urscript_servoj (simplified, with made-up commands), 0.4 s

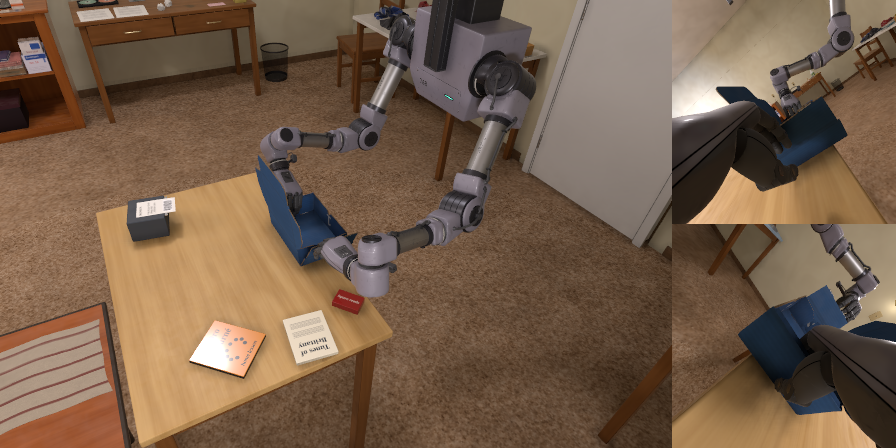R joints 24 -5 83 41 -98 -96, 535 -104 780, 25 16 -96, -22 97 10, 3, tips 15 42 122, 22 61 125, 5 59 124, -12 57 121, -30 56 109. L joints 33 21 67 88 -100 -82, 545 227 854, 2 -53 -85, -3 85 -53, 24, tips 15 -27 124, 22 -66 125, 5 -67 125, -13 -68 122, -33 -69 110. Torso joints 422. Base. Camera 970 992 1702, -38 -67 -64, -88 47 2
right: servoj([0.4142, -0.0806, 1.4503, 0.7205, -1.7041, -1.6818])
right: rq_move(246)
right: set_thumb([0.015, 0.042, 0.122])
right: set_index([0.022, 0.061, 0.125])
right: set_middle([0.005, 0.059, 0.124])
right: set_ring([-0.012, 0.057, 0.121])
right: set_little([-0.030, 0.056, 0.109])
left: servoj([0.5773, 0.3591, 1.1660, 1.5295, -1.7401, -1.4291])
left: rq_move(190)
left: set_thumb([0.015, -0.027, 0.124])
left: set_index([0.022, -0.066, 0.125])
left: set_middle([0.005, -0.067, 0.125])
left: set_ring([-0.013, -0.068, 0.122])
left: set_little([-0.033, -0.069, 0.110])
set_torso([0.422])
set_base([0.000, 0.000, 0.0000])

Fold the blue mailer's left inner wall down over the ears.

right: servoj([0.4134, -0.0808, 1.4486, 0.7210, -1.7034, -1.6834])
right: rq_move(255)
right: set_thumb([0.017, 0.068, 0.109])
right: set_index([0.021, 0.043, 0.117])
right: set_middle([0.005, 0.052, 0.121])
right: set_ring([-0.012, 0.053, 0.119])
right: set_little([-0.030, 0.055, 0.109])
left: servoj([0.5830, 0.2281, 1.3324, 1.3307, -1.8192, -1.2960])
left: rq_move(185)
left: set_thumb([0.015, -0.026, 0.124])
left: set_index([0.022, -0.067, 0.125])
left: set_middle([0.005, -0.069, 0.126])
left: set_ring([-0.013, -0.067, 0.122])
left: set_little([-0.033, -0.068, 0.110])
